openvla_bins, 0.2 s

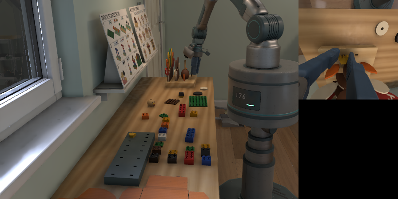R 282 -170 2073, -10 97 21, -47 14 -87, 26. Base. Camera 569, -4 -95 -31

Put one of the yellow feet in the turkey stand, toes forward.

128 129 128 127 127 126 59 128 128 128
